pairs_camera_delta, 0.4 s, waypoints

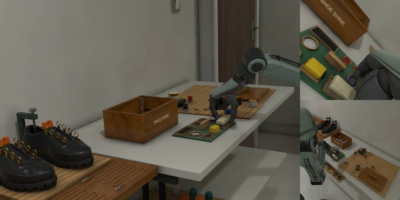R 285 66 1514, 15 91 39, -82 -10 56, 24, tips 19 27 149, 19 86 150, 8 53 85, -13 49 79. Base. Camera 481, -5 -97 -24

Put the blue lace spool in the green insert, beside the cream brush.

position x=+7 y=-39 z=+19 rotation rx=-2.1 ry=-4.6 rz=-1.0 grip=+1 thumb thumb_x=+0 thumb_y=+0 thumb_z=+0 index index_x=+0 index_y=+0 index_z=+0 middle middle_x=+0 middle_y=+0 middle_z=+4 ring ring_x=+0 ring_y=+0 ring_z=+1
